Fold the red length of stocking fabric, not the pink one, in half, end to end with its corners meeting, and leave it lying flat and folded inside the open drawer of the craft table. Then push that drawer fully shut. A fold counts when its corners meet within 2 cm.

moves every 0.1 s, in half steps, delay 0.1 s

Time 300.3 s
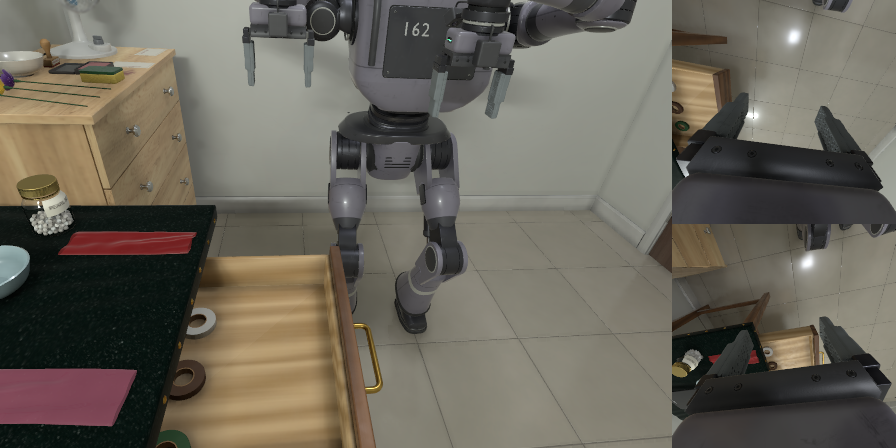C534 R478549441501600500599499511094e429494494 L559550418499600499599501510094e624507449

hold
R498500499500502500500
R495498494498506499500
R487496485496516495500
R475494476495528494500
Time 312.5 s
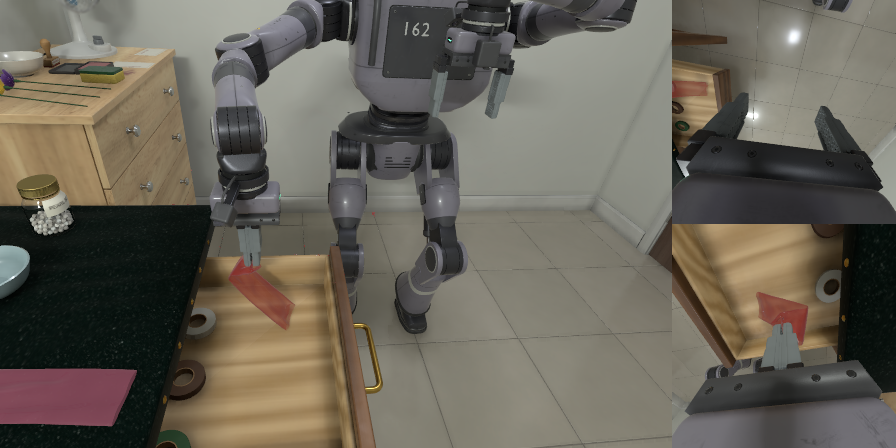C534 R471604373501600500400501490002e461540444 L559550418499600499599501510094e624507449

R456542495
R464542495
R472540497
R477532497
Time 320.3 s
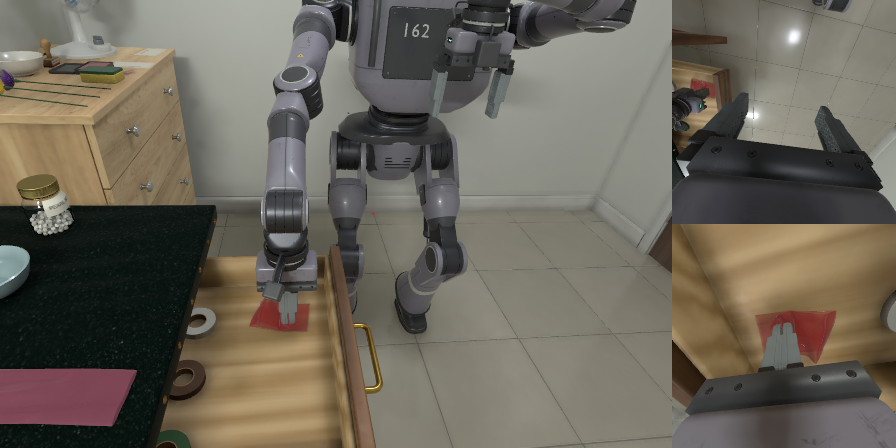C534 R490631370500600498401500490002e486552439 L559550418499600499599501510094e624507449

R510498500501500498500
hold
hold
hold
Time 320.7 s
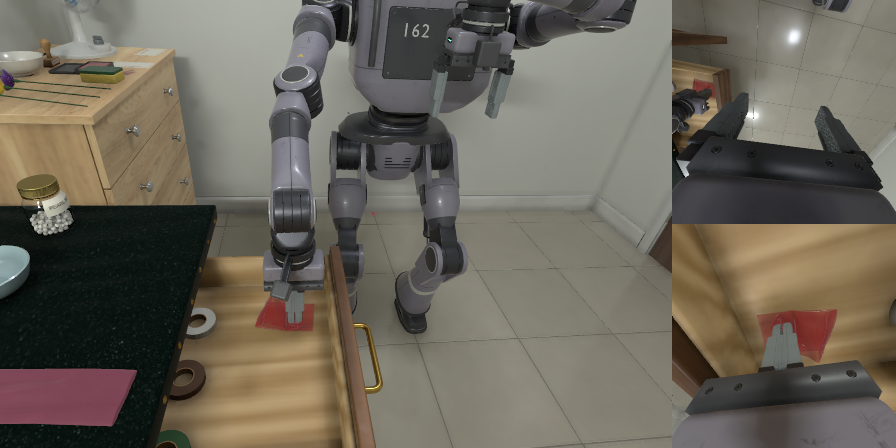C534 R492631371501600499401500490002e487552439 L559550418499600499599501510094e624507449

hold
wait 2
R509500502500492493500
R519498502502486484500e536494495
R525498504503484482500e544490495
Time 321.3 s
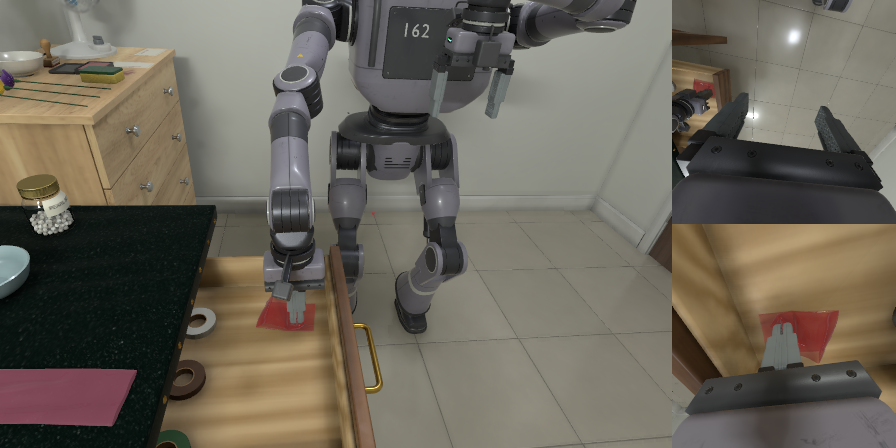C534 R493630371504600499401504486002e487552439 L559550418499600499599501510094e624507449

R528498506501486486500e532492497
R522500504500492490500e502500501
R520498500500498493500e476506505
R518500503502500494500e478508503
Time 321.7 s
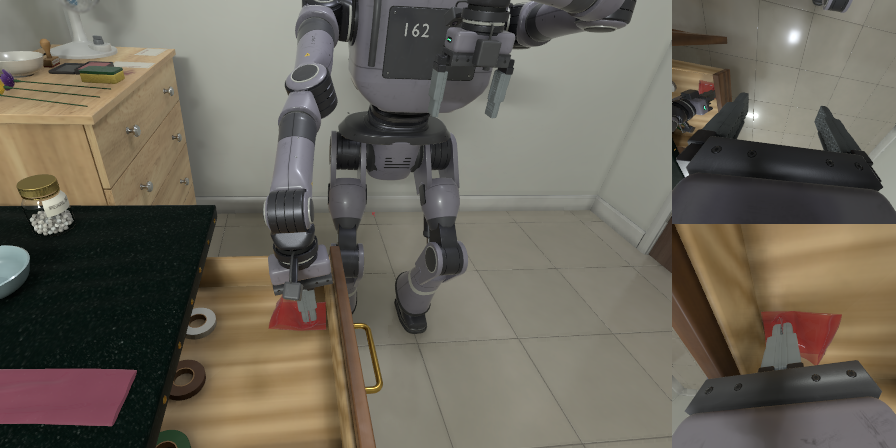C534 R499630371515599501403514478002e491551439 L559551418499600499599501510094e624507449

R518500503502500494500e495502504
R512500501e504500501
Re503500502
hold
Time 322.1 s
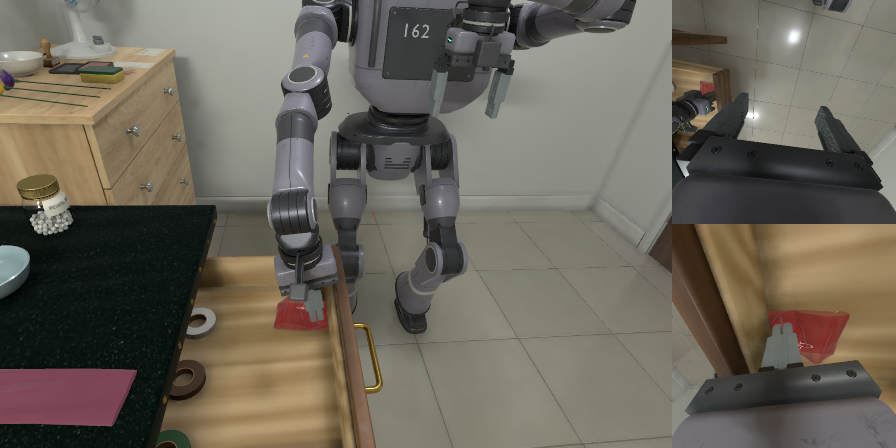C534 R501630372517599502404517478002e491552439 L559551418499600499599501510094e624507449

hold
hold
hold
R500500500500500500515
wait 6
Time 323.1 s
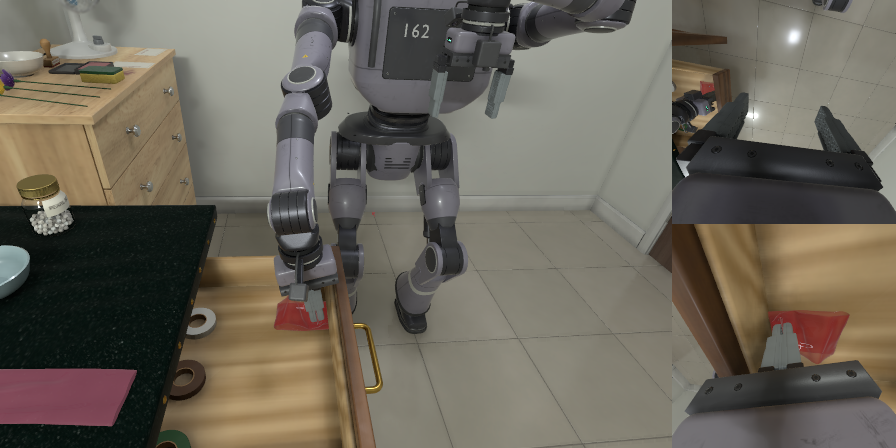C534 R501630372517599502404517478016e491552439 L559550418499600499599501510094e624507449

hold
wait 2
R500496500
R498482499500500503500
R497464498500502507500e438498508
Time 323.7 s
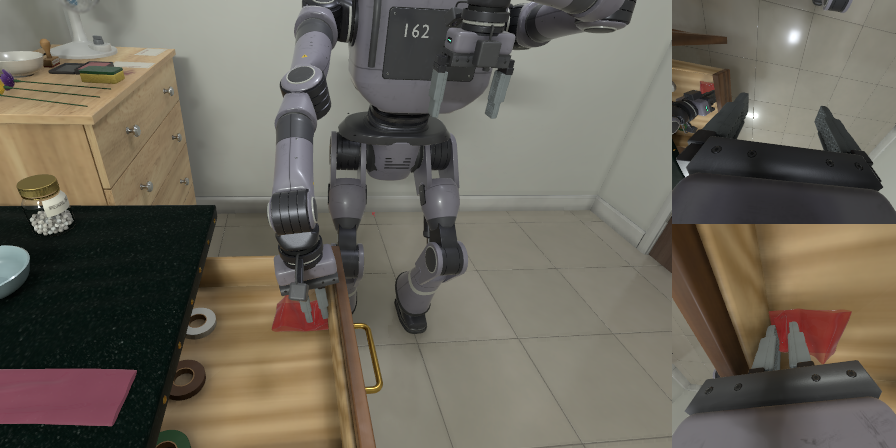C534 R501629372517599502404517478017e491551439 L559551418499600499599501510094e624507449

R489448494499506512500e450490502
R482438484498508516500
R480440480498510519500
R482452481499510517500
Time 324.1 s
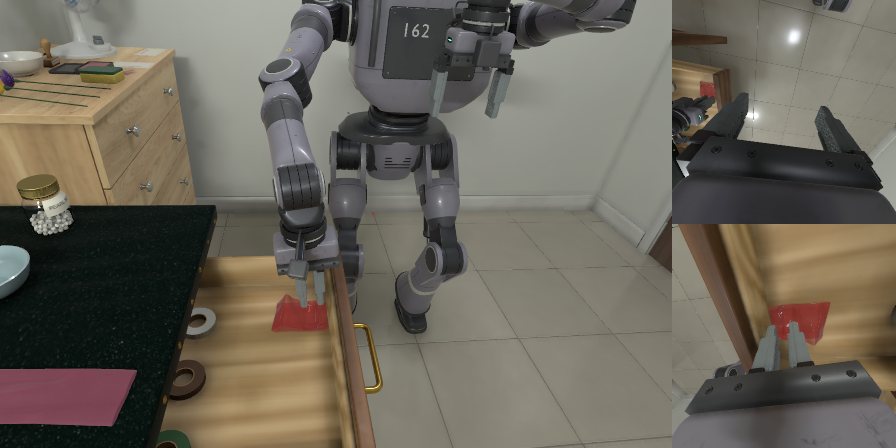C534 R498618369507600500402507483017e481549439 L559550418499600499599501510094e624507449

R488472486500506510500
hold
hold
hold
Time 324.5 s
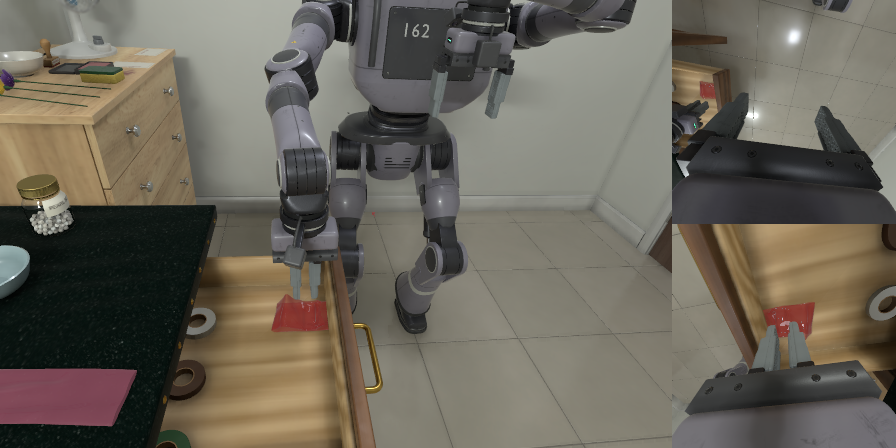C534 R496612367501600500401500487017e484544437 L559551418499600499599501510094e624507449

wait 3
R500502500
hold
hold
R496518499499502502540
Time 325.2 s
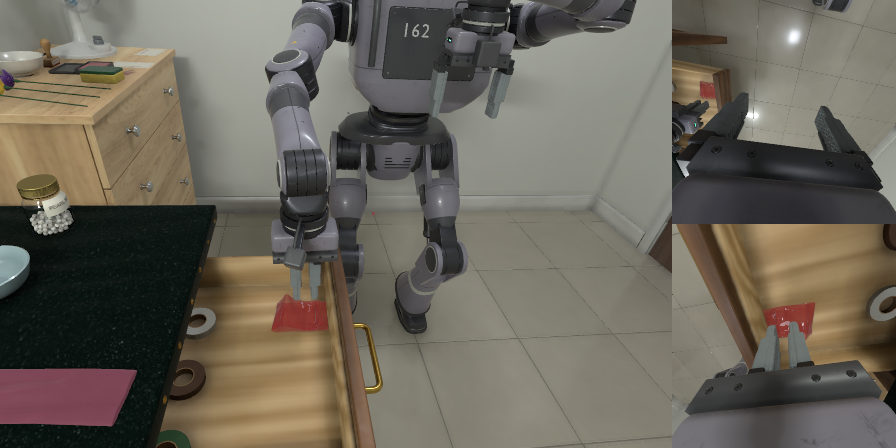C534 R496613367501600500401501487017e484544437 L559550418499600499599501510094e624507449

R491536498496504502540
R490546497494504501540
R488546496492504501537
R494544498492502501500
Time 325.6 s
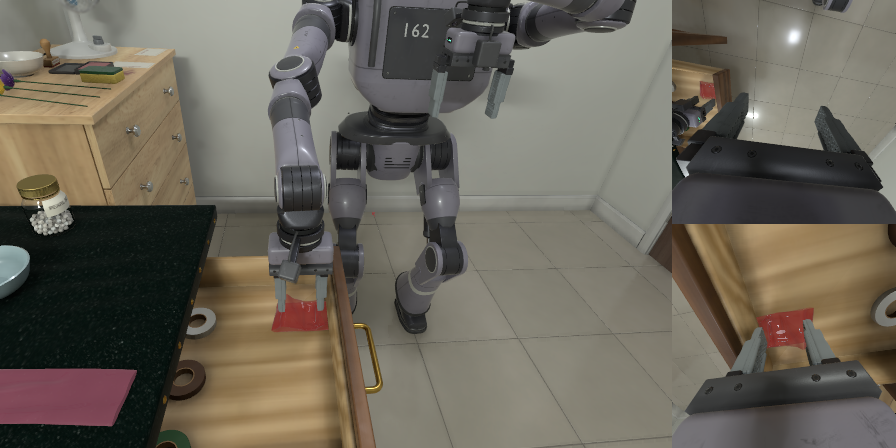C534 R494621367500600497401499489057e486547438 L559550418499600499599501510094e624507449

R496540499493502500500
R498536499494500501500
R498532499494500501500
R500528500496500499500
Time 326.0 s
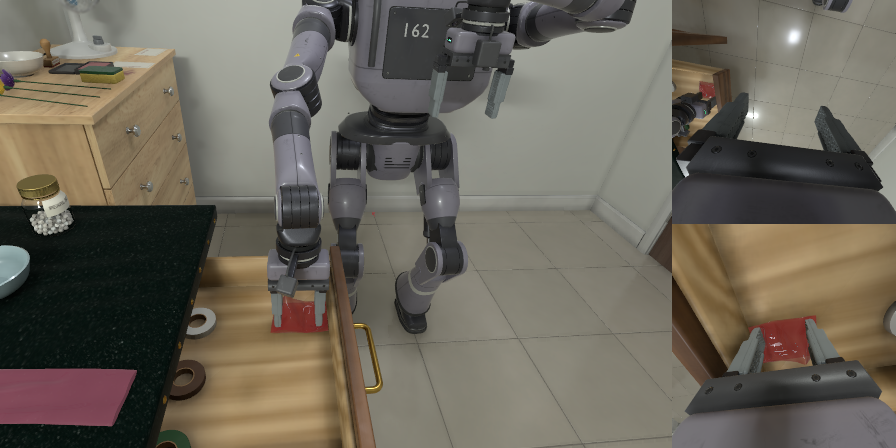C534 R494629366499600492401498490058e486551439 L559550418499600499599501510094e624507449

R500522500496500499500
R500512500
R499508502
R500494503504500501500
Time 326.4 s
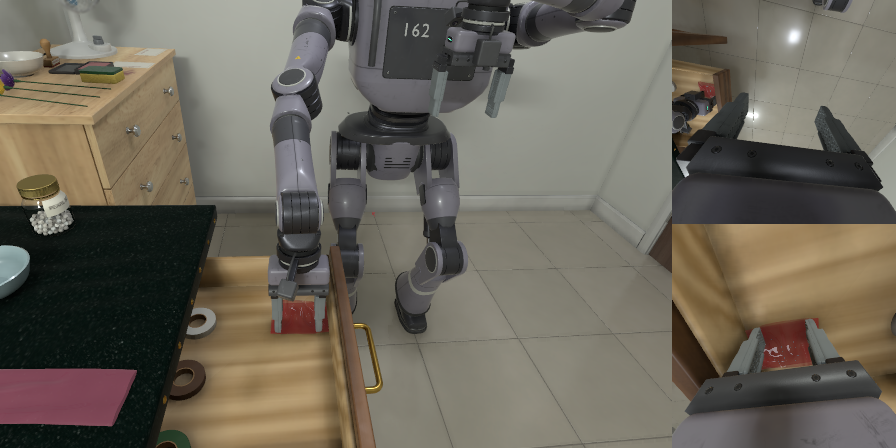C534 R494632366499599489401498490058e486553440 L559550418499600499599501510094e624507449

R500476503507500500500
R502458507508500499500
R500450513510500500500
R500458520510500500500
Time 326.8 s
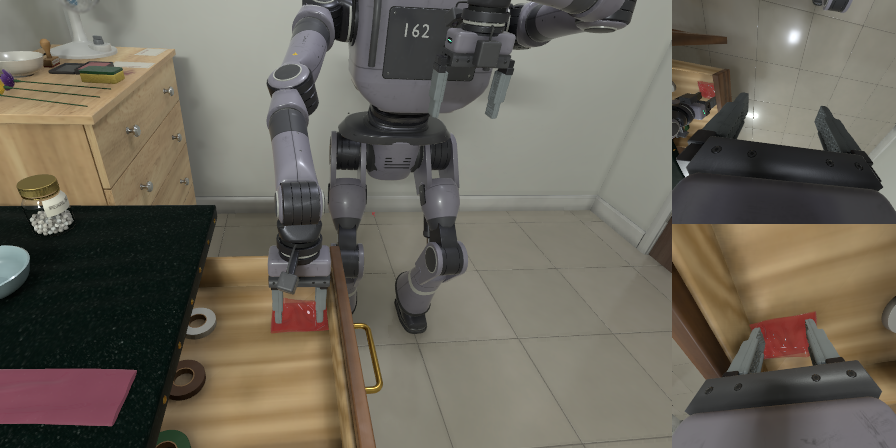C534 R494625367499600494401499490058e484551439 L559550418499600499599501510094e624507449

R501468521510500500500
R499484514
R501496506503500500500
hold
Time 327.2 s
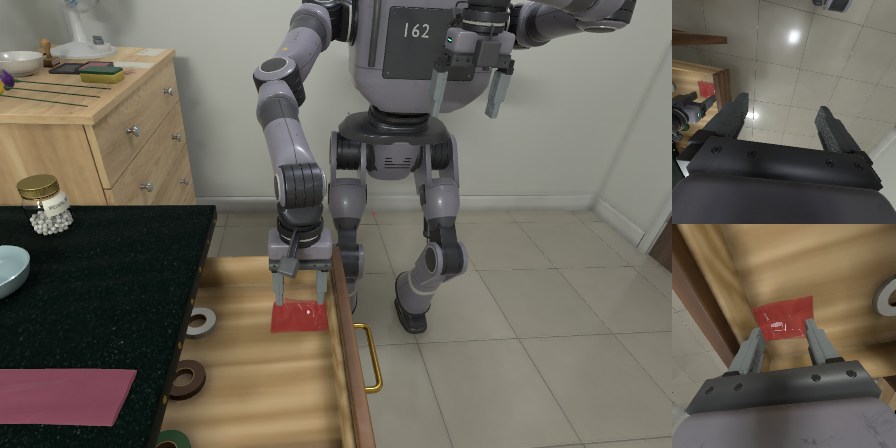C534 R494620371499600500401499490058e478549440 L559550418499600499599501510094e624507449

hold
hold
hold
R498510513
R493522525
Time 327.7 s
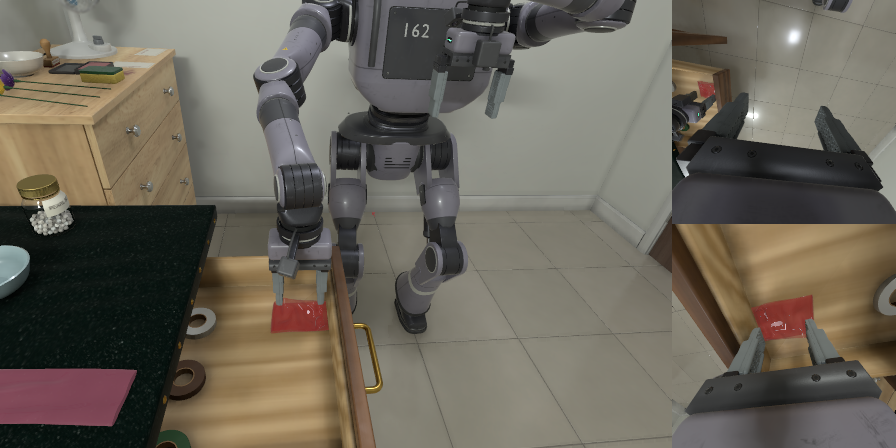C534 R494620371499600500401499490058e478549440 L559550418499600499599501510094e624507449

R492532524
R497536518
R498536509
R498534503
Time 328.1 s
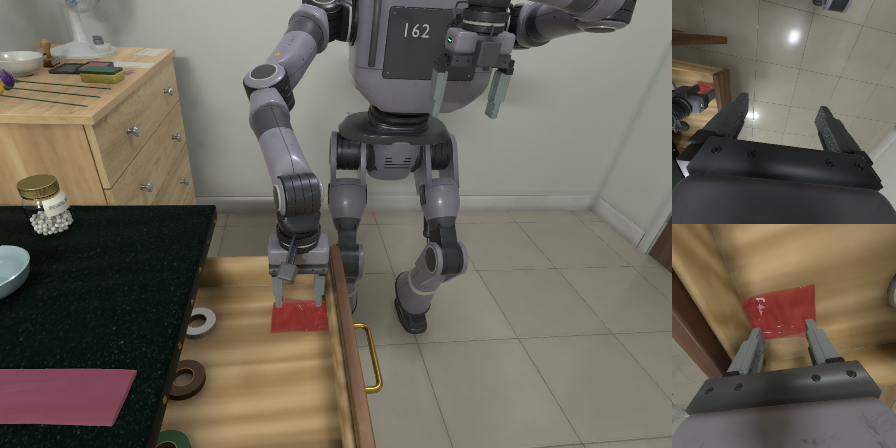C534 R493627376499600500401499490058e473552443 L559550418499600499599501510094e624507449

R500526500
R500522500
hold
hold
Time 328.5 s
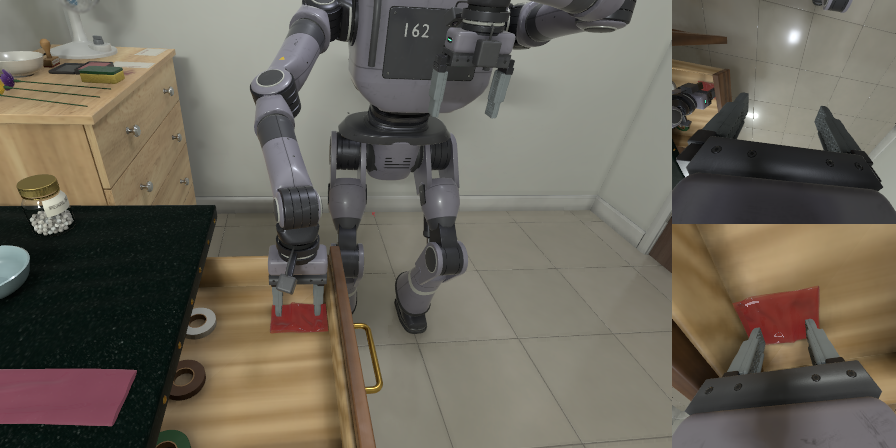C534 R493632376499600500401499490058e476555443 L559550418499600499599501510094e624507449

R500490500
R500470500
R502448494
R507436488
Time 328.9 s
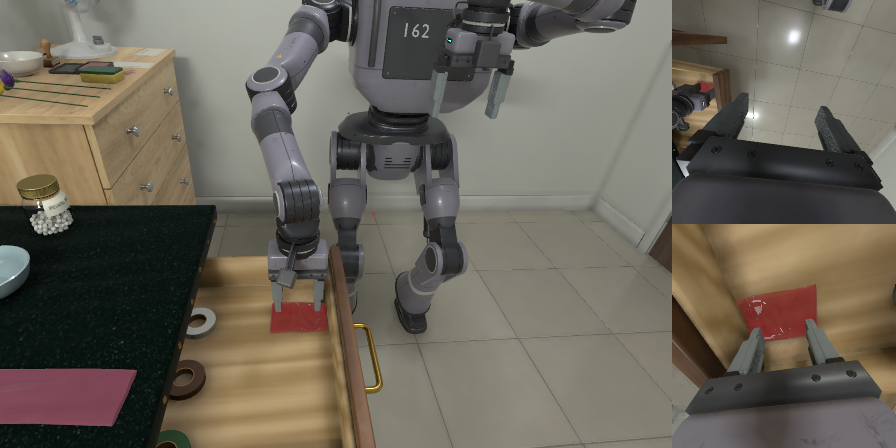C534 R493626376499600500401499490058e473552442 L559551418499600499599501510094e624507449

R509432479
R508434476
R509446479
R507462485
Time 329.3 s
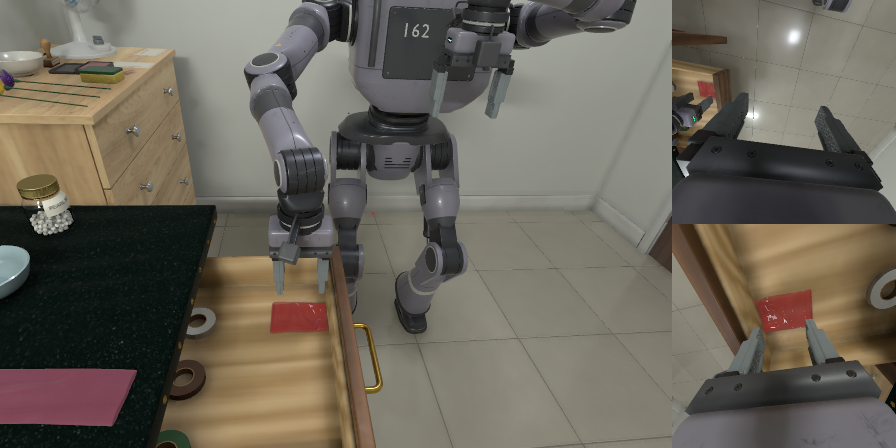C534 R494613371499600500400499490058e474547440 L559550418499600499599501510094e624507449

R503480492
hold
hold
hold
R520496507495500506460
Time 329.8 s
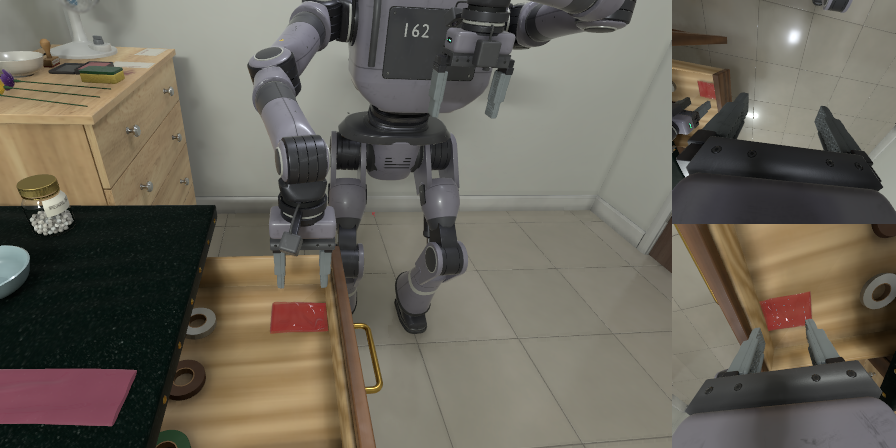C534 R495609370499600500401499490058e476544439 L559550418499600499599501510094e624507449

R541490516489500514460
R562486524486500522460
R577486528482500527500
R579500522480500530500
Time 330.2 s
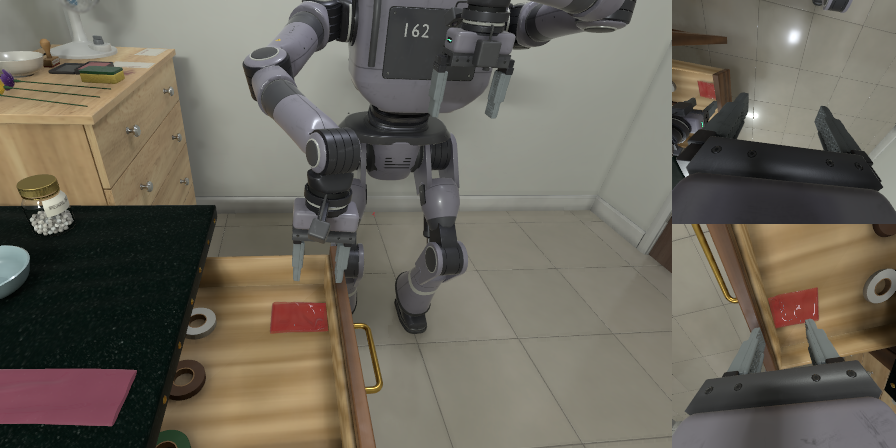C534 R503608373489599493401489490058e474544440 L559550418499600499599501510094e624507449

R572520512480500530460
R560544503481500531500
R544560498483502529500
R512572494485502526500
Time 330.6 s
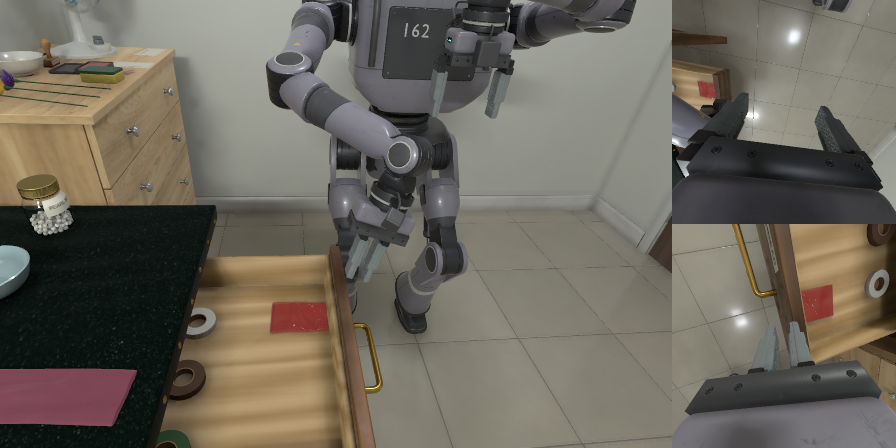C534 R519611376467592478406465493018e486546438 L559550418499600499599501510094e624507449

R479572494487500523500
R459552494491500516500
R446526494493500510500
R424510490492500514500
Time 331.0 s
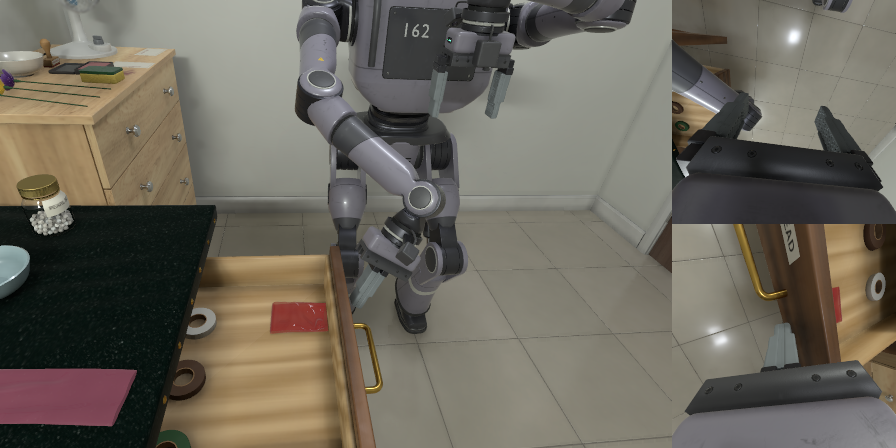C534 R517625375452583470414449498000e496553439 L559551418499600499599501510094e624507449

R396508488491502526500
R374508487489504532500
R372506486486504535500
R371506488487506538500
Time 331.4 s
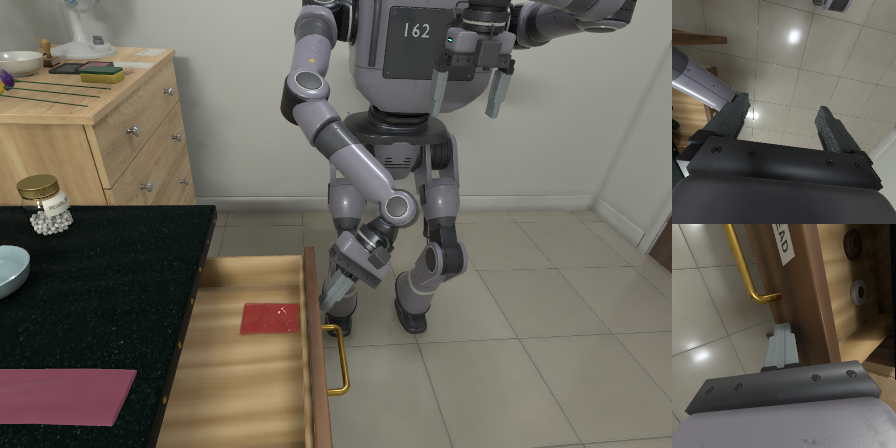C534 R501626373441572464422437502000e489554440 L559550418499600499599501510094e624507449

R373504489487506538500
R373504489486504535500e486508505
R374502490487504533500e492508504
R383500492489504527500
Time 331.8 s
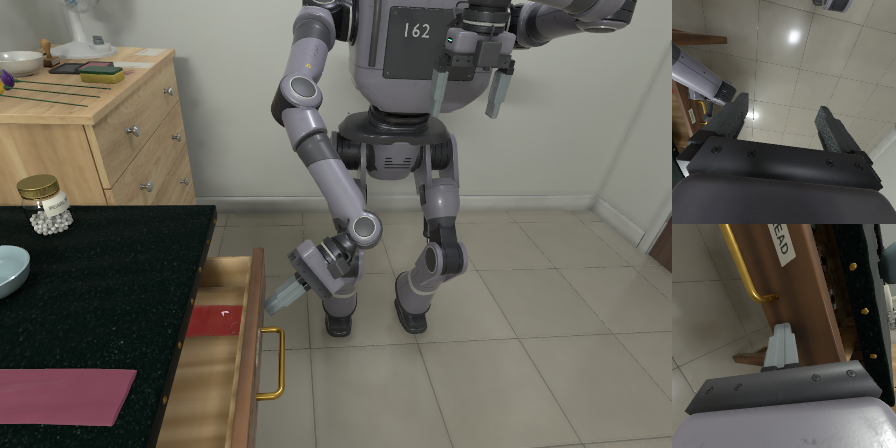C534 R474626370423547458443418512000e485557442 L559550418499600499599501510094e624507449

R392500493492504517500
R402500496496504509500
R414498497
R433498499
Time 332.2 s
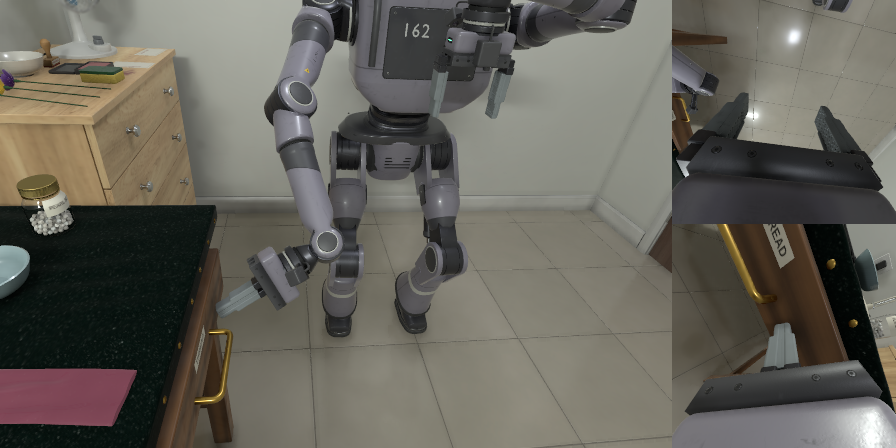C534 R458626368418537456452414516000e482559443 L559550418499600499599501510094e624507449

R446498502
R453498502
R456498502
R465498503
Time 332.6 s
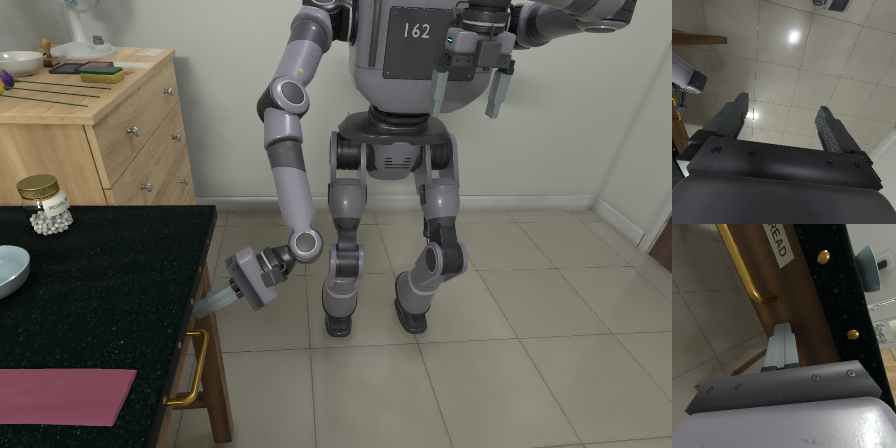C534 R450626367418537455452414516000e479559444 L559550418499600499599501510094e624507449

hold
hold
R469498504
R466498505
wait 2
R485498506500506503540
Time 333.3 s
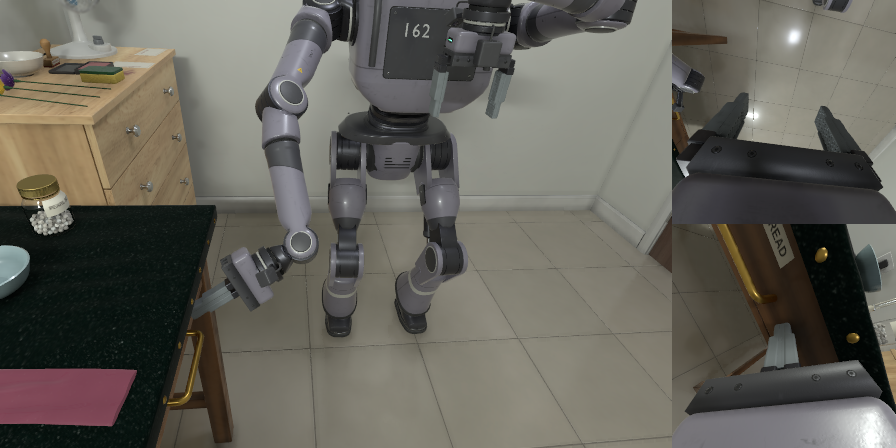C534 R449626367419537455452414516000e478559444 L560550418499600499599501510094e624507449

R510496510500506503540
R541488519502504501540
R571478522500500500540
R569464528500500500540
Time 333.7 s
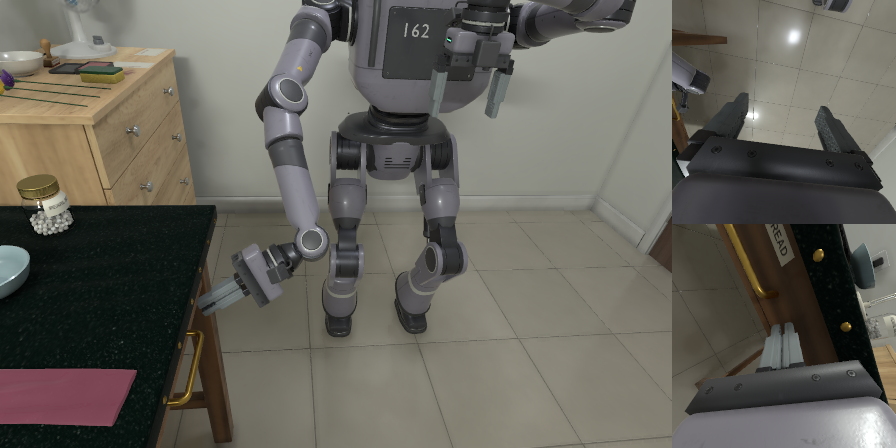C534 R455625369417537457453413517021e478558443 L559550418499600499599501510094e624507449

R560454530500500500524
R543458525
R531472519
R513486510
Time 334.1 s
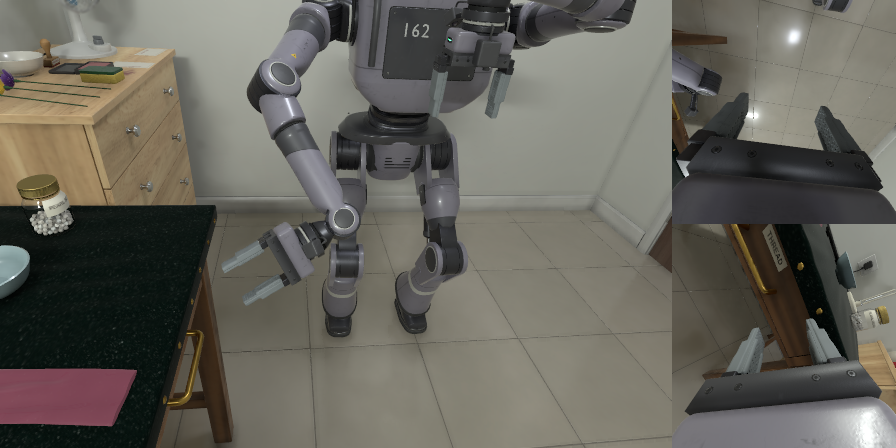C534 R466616375418536457453413517060e475550441 L559550418499600499599501510094e624507449

R503496502
hold
hold
hold
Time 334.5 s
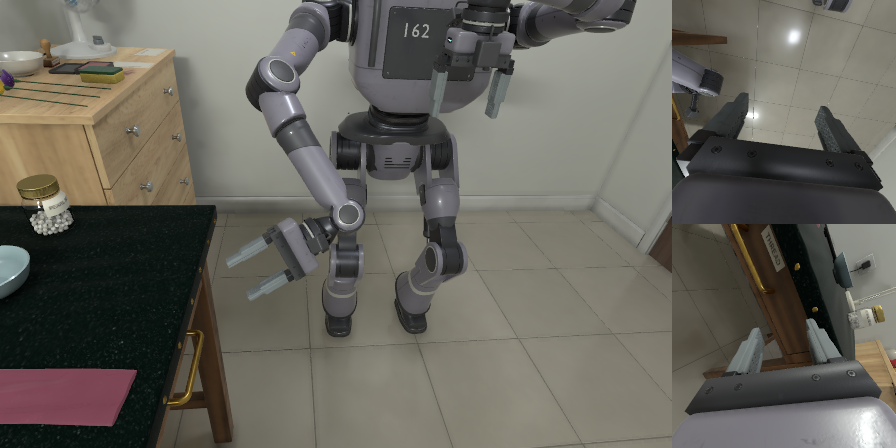C534 R467615376417536457453413517060e475549441 L559550418499600499599501510094e624507449

hold
hold
hold
hold
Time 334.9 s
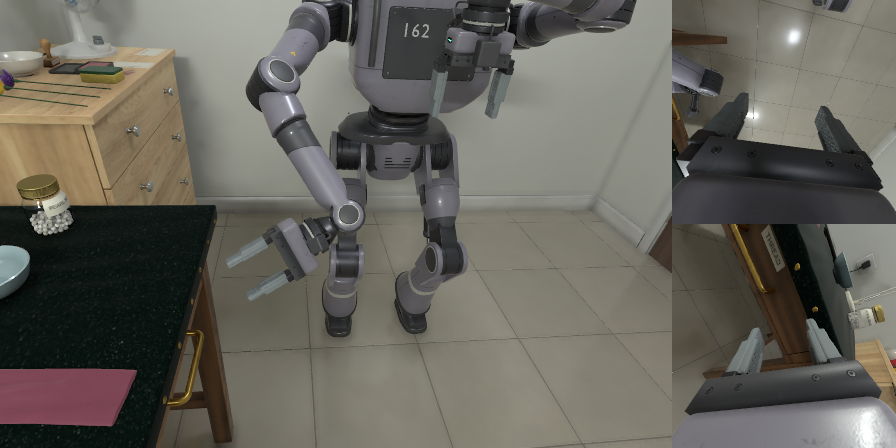C534 R467615376417536457453413517060e475549441 L559550418499600499599501510094e624507449

hold
hold
hold
hold
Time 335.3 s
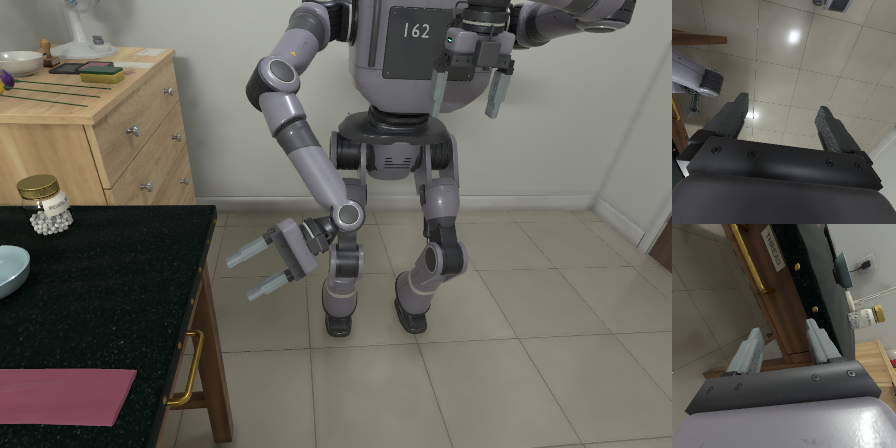C534 R467615376417536457453413517060e475549441 L559550418499600499599501510094e624507449

done
